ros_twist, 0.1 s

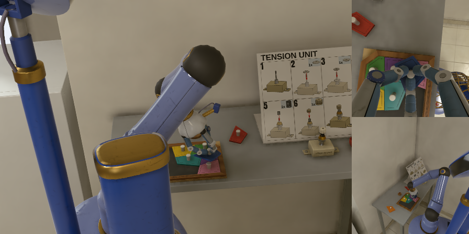R 278 -306 74, -6 -44 -90, -79 57 -22, 11, tips 0 -12 146, 12 7 146, -12 7 146. Camera -951 113 994, 82 -22 -52, -29 -95 -7

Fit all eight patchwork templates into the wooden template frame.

twist: {linear: {x: 0.008, y: 0.073, z: -0.004}, angular: {x: -0.01, y: -0.01, z: -0.72}}
gripper: {position: 0.000}
thumb: {thumb_x: 0.000, thumb_y: 0.000, thumb_z: 0.000}
index: {index_x: 0.000, index_y: 0.000, index_z: 0.000}
middle: {middle_x: 0.000, middle_y: 0.000, middle_z: 0.000}
